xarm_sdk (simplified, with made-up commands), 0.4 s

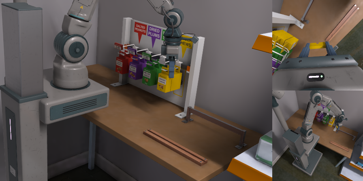R 362 -284 257, 7 -3 -100, -75 -66 -3, 54. Base. Camera -724 -1176 707, 66 66 -36, 73 -68 8
arm.set_servo_cartesian([362.0, -284.1, 256.7, -178.2, -4.2, -49.0])
arm.set_gripper_position(416)
base.move(0.0, 0.0, 0.0)

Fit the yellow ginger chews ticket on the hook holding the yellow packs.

arm.set_servo_cartesian([385.4, -227.3, 296.6, -179.0, -4.9, -18.6])
arm.set_gripper_position(401)
